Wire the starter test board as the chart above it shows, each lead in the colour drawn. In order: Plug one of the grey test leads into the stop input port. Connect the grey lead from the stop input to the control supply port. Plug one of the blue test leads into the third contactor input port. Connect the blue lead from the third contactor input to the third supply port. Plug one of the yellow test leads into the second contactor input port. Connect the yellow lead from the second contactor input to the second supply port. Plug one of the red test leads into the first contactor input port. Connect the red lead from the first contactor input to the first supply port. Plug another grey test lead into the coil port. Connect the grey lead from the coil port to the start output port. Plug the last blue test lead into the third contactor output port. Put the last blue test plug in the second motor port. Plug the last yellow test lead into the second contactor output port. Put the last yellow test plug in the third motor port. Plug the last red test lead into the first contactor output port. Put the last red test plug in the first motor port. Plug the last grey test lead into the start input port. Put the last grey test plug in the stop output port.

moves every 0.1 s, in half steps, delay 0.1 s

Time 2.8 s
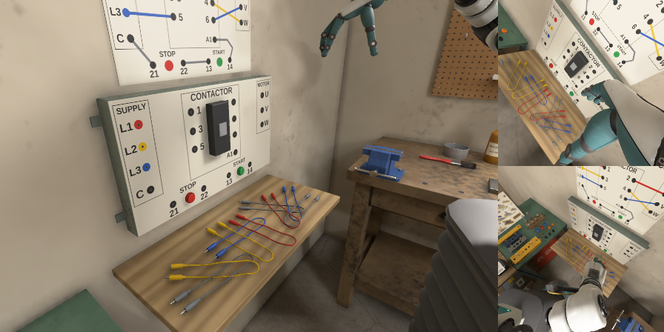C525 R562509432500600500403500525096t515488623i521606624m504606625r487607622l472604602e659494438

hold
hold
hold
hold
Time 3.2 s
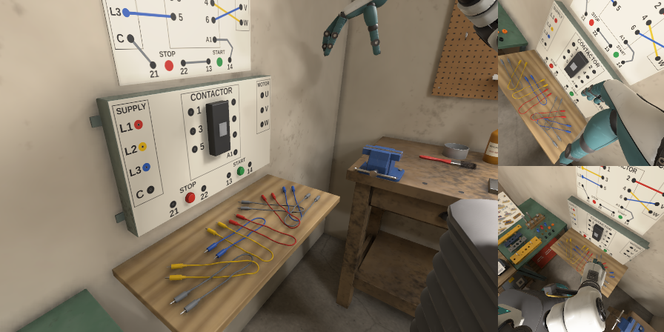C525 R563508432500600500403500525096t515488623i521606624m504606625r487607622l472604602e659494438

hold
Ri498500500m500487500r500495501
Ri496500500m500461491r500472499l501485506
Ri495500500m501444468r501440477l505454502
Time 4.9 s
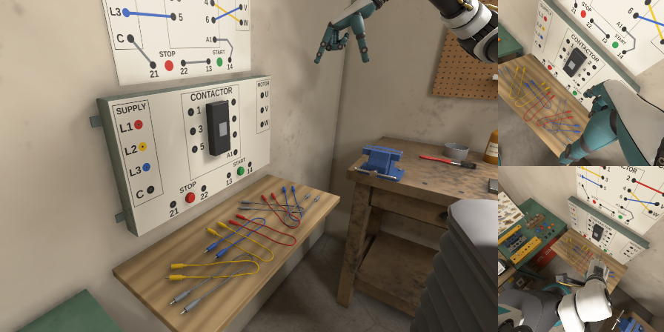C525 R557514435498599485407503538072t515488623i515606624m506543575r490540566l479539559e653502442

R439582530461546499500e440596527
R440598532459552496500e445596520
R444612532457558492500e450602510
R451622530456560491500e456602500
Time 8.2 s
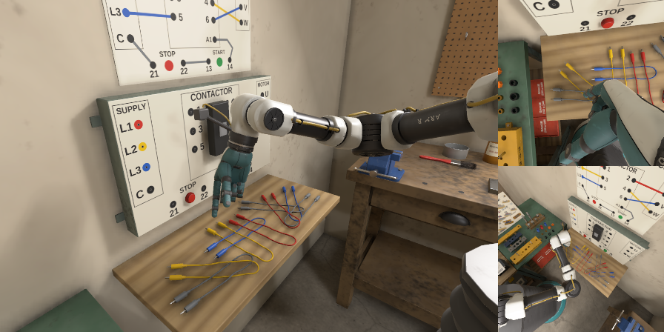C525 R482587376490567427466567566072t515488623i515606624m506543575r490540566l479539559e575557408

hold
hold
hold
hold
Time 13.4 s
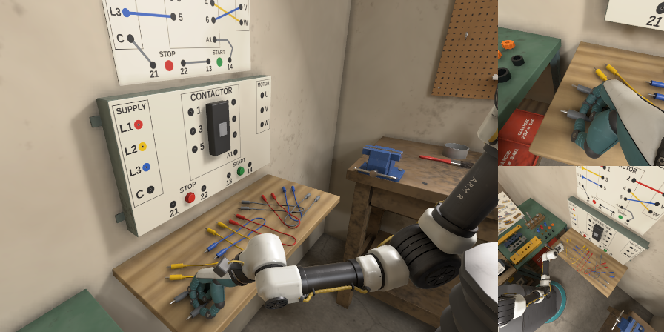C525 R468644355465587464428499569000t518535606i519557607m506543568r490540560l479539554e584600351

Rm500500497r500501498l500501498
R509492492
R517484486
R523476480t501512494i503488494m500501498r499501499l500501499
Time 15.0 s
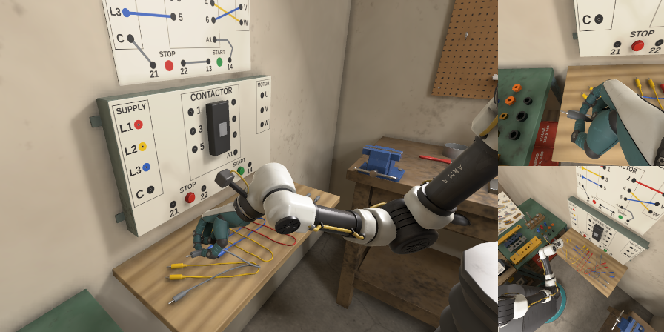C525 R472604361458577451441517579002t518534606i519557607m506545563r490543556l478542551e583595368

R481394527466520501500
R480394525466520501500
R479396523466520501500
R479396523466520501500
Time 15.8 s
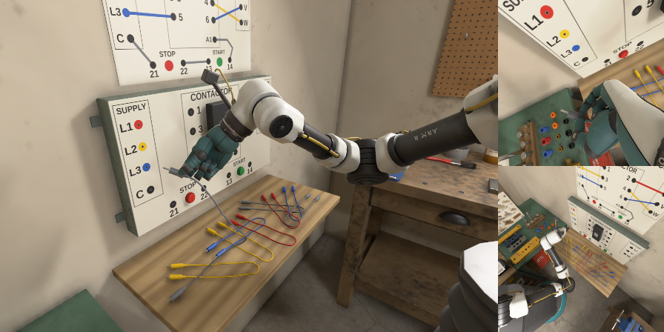C525 R463565370441550436462552576002t518534606i518557608m506545563r490543556l478542551e569570397

R478394526464520502500
R478396526466520501500
R476396527466518501500
R476396527464518502500t501507497i502493496
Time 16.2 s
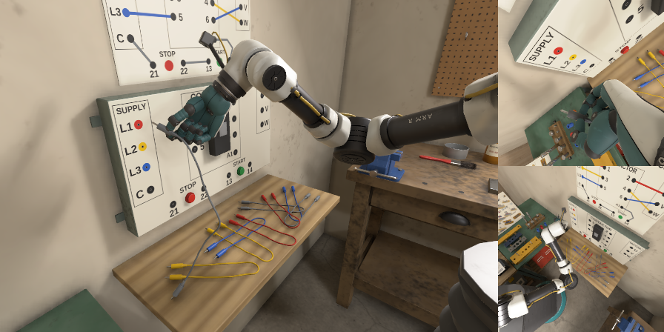C525 R457542377431532435473572564002t518534606i518557608m506545563r490543556l478542551e563558402

R479398528464520502500t501509496i502491495
R479398528466520501500t501510495i502490494
R481404527468518500500t501512494i501488493
R487438514479512500500t502513493i502487492
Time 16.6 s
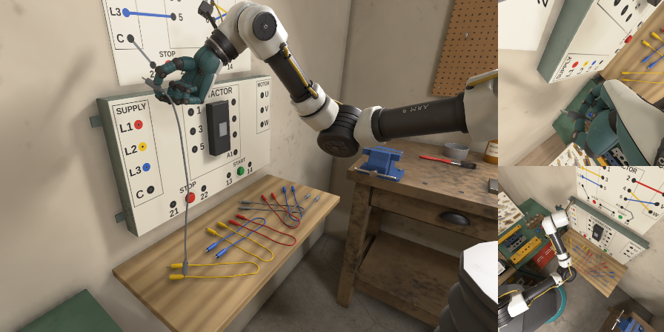C525 R452521383422515439479585548001t518535606i520557608m506545563r490543556l478542551e553551399

R498474504t502514492i500486491
R502494499t503516491i497486491
Rt502512495i501489494
R503496498500500500500t501507497i501493496
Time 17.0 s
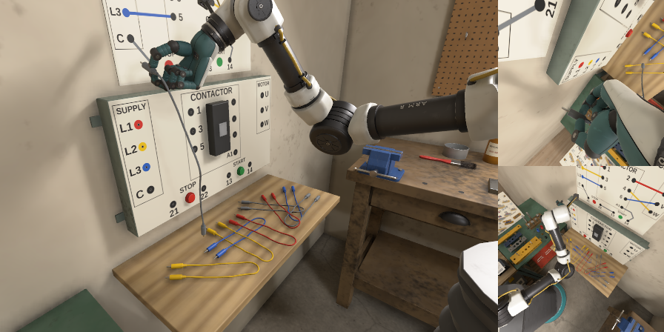C525 R451516385420512441481588543001t518535606i519556608m506545563r490543556l478542551e549548397

R502496496
Rt502507497
hold
hold
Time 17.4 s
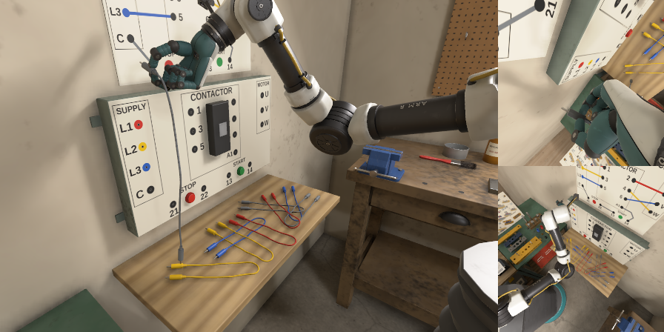C525 R451516385420512441481588543001t518535606i518556608m506545563r490543556l478542551e548548396

hold
hold
hold
hold
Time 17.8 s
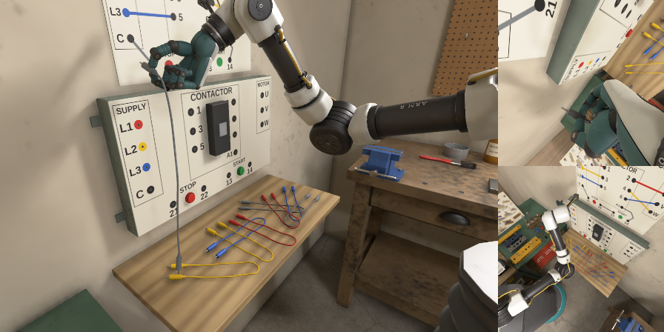C525 R451516385420512441481588543001t518535606i518556608m506545563r490543556l478542551e548548396

hold
hold
hold
hold
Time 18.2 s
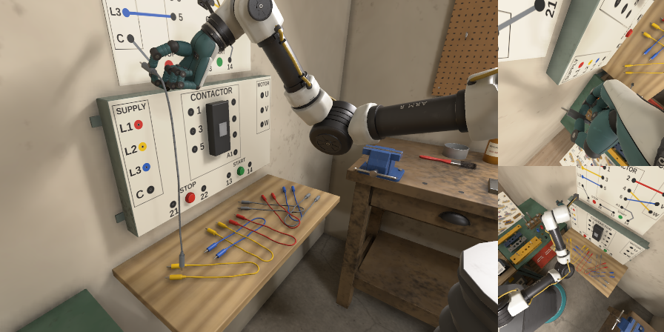C525 R451516385420512441481588543001t518535606i518556608m506545563r490543556l478542551e548548396

hold
hold
hold
hold
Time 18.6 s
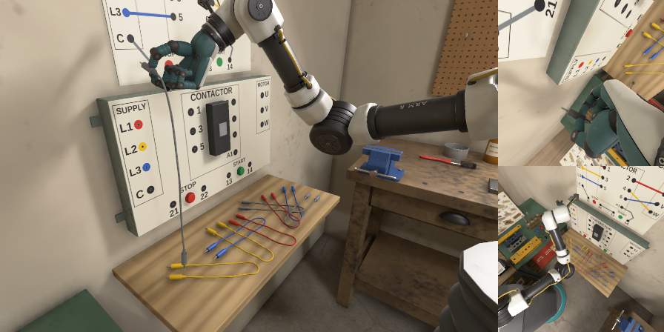C525 R451516385420512441481588543001t518535606i518556608m506545563r490543556l478542551e548548396

hold
hold
hold
hold
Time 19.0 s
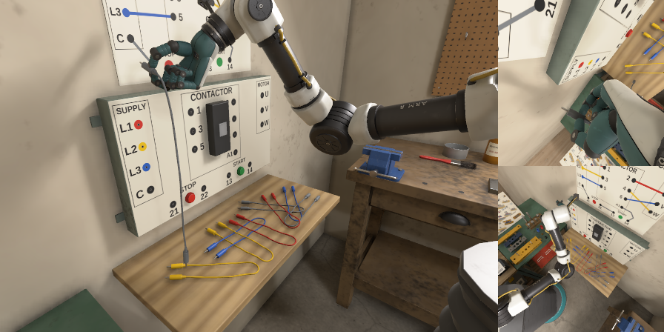C525 R451516385420512441481588543001t519535607i518556608m506545563r490543556l478542551e548548396

hold
hold
hold
hold
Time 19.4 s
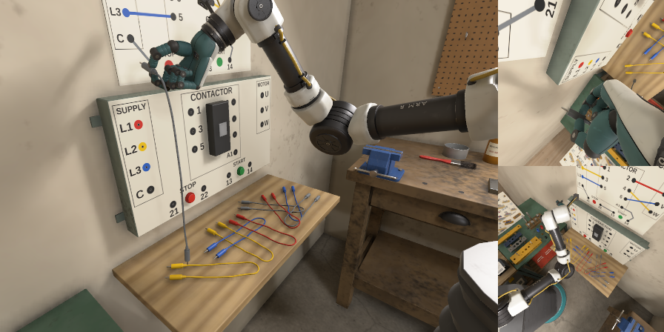C525 R451516385420512441481588543001t519535607i518556608m506545563r490543556l478542551e548548396

hold
hold
hold
hold
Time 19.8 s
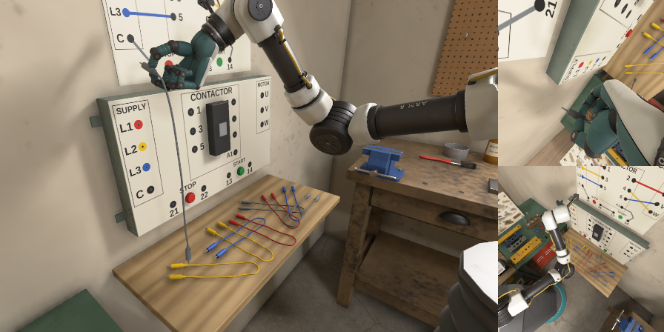C525 R451516385420512441481588543001t519535607i518556608m506545563r490543556l478542551e548548396

R513516479
R524538461
R529552449
R527552450
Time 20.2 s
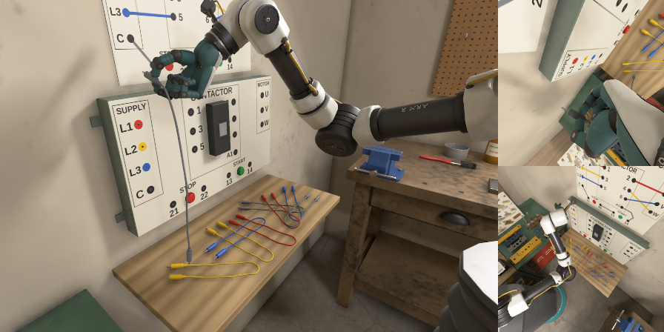C525 R453521380420512441481588543001t519535607i518556608m506545563r490543556l478542551e552550399

R520554459499498498500
R514556472498498497500t500508496i502492495
R504560486495498496500
R500562496495496496500t500507497
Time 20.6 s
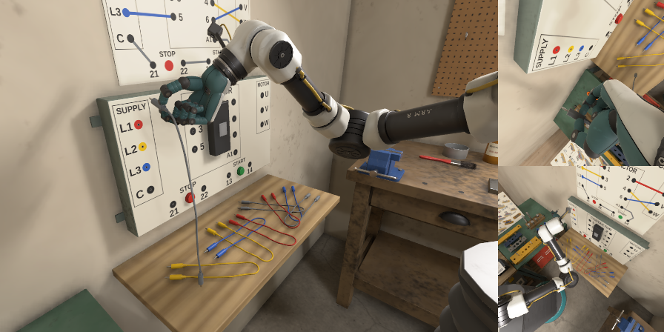C525 R457533373420512441482589542001t518535606i519556608m506545563r490543556l478542551e561554403

R497560499497498495500
R498560505496498493500
R499560535491502492500
R502562572485506490500
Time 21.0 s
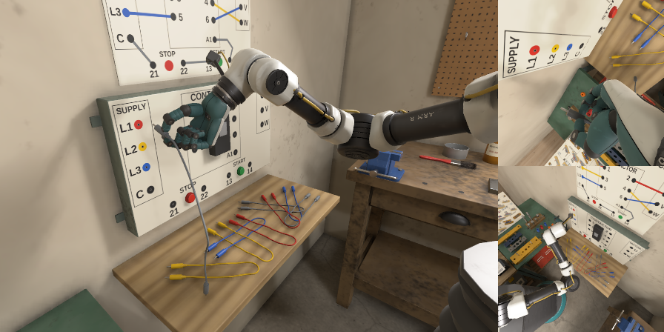C525 R456546374422513439485591538001t518535606i519556608m506545563r490543556l478542551e567556405

R504568585482510492500t501508496
R507578577480512493500t501510495i501490494
R505594550481512495500t501511494i501489493
R503608530484510495500t501513493i502487492
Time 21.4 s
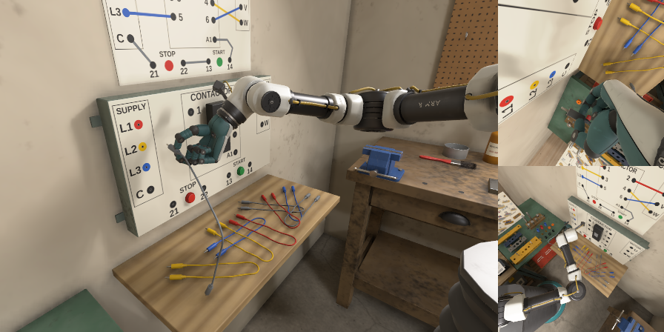C525 R457561390418510443493596527001t518535606i518556608m506545563r490543556l478542551e578543415

R503616517484510495500t502514492i503486491
R502616515484510495500t501510495i502490494
R505618513482512496500t501507497i500492495
R507616512480512497500
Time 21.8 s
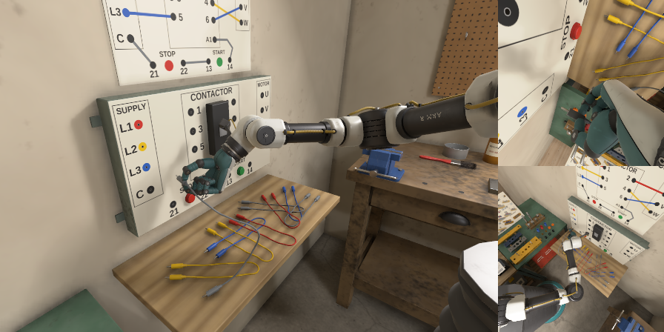C525 R457584395415505448496599516001t518535606i519556608m506545563r490543556l478542551e580554412

R507612512480514497500
R502600515482514496500
R485568522487510498500t501508496
R470532528t501510495i502490494
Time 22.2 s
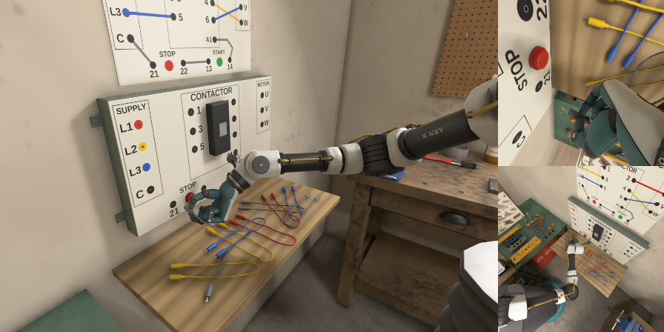C525 R457606398411500455499600502001t518535606i518556608m506545563r490543556l478542551e581568403

R474508519t501511494i502489493
Rt501513493i503488492
R502498499499502498500t501512494i503488493
Rt501507497i502492496
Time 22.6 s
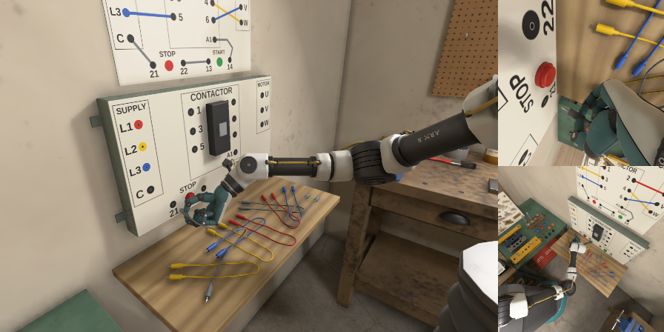C525 R453609402410499456499600501001t518535606i518556608m506545563r490543556l478542551e574571398

hold
hold
Rt500507497i501492495
hold
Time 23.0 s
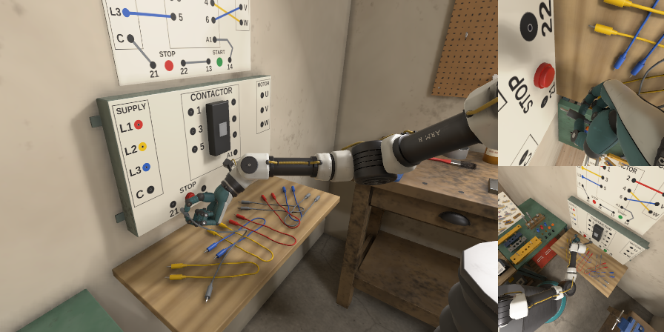C525 R453609402410499457499600500001t519534607i520556608m506545563r490543556l478542551e575571398

hold
hold
hold
hold
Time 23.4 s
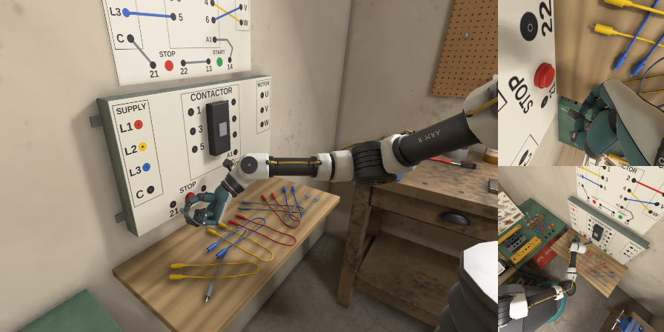C525 R453609402410499457499600500001t518534607i518556608m506545563r490543556l478542551e575571398

hold
R491496508504500502500
R479496519506498506500
R473496522506498506500
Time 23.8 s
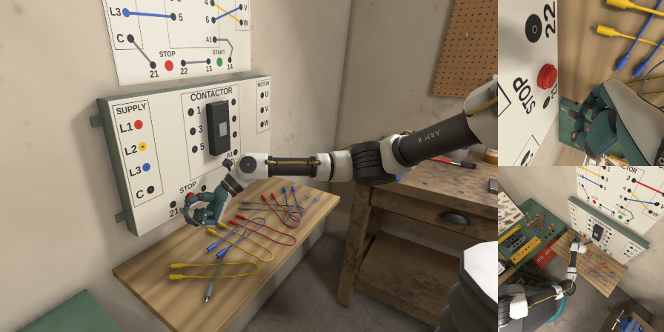C525 R452609403410499457498600502001t518534607i518556608m506545563r490543556l478542551e574571398

R478496517503500505500
R485496511
R491496505
R497494502
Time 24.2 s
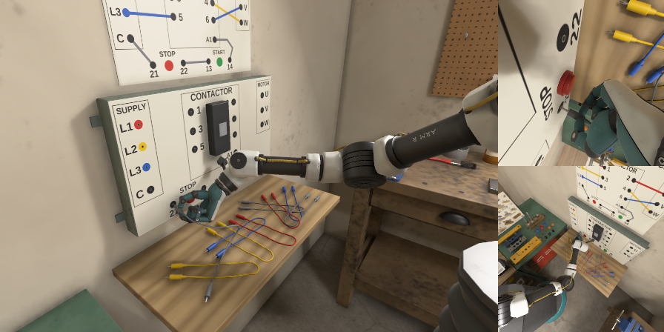C525 R447609407410497456495600503001t518534607i518556608m506545563r490543556l478542551e567571395

hold
hold
hold
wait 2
R503492498
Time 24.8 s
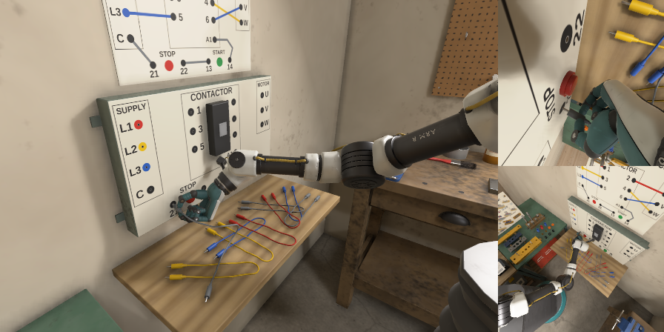C525 R447609407410497456495600503001t518534607i518556608m506545563r490543556l478542551e566571394

hold
R502492496
Rt501509496i502491494
Rt501511495i502489493
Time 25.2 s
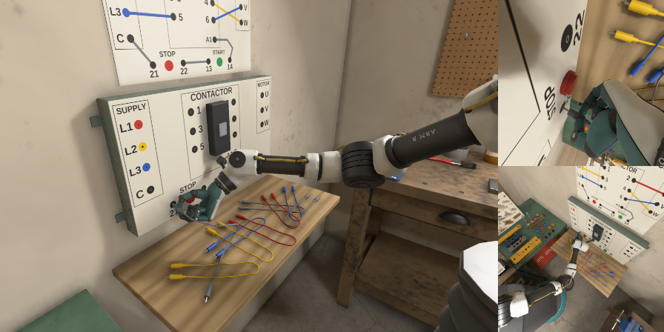C525 R447609407410497456495600503001t518534607i518556608m506545563r490543556l478542551e567571395

Rt501512494i503488492
Rt501514492i503486490
R502496499t501516491i503485489
R500494500
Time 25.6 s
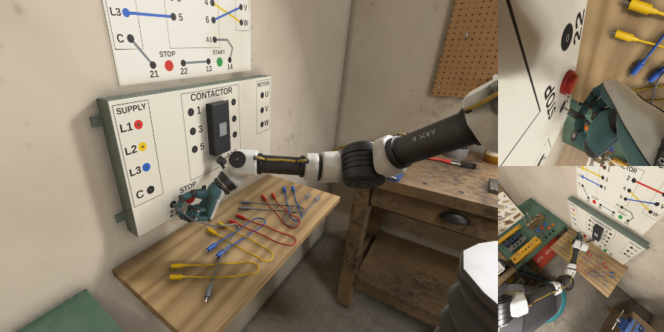C525 R447609407410497456495600503001t519535607i519556608m506545563r490543556l478542551e567571395

hold
R500492500503500501500t502515492i503484489
hold
hold
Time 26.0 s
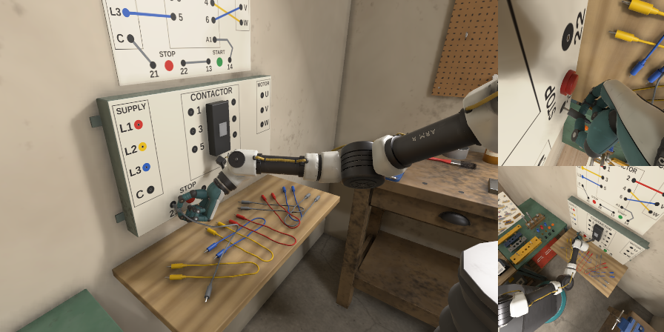C525 R447609407410498456496600504001t518535606i518557608m506545563r490543556l478542551e566571394

hold
R505494497
R508494493
R511494491
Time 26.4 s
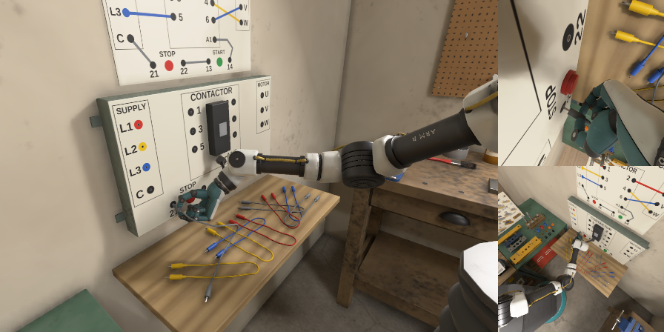C525 R447609407410498456495600504001t518535606i518557608m506545563r490543556l478542551e566571395

R511496491t501513493i503486490
Rt501508496i502490493
Rt501506497i502491494
hold
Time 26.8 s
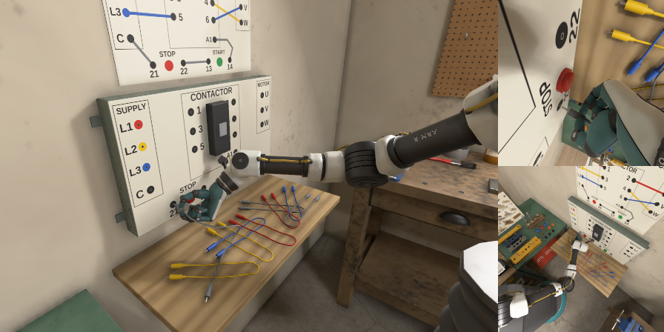C525 R448608406410498456495600504001t518535606i518557608m506545563r490543556l478542551e569571396

Ri502492495
R502496496
R502498496
R500500496
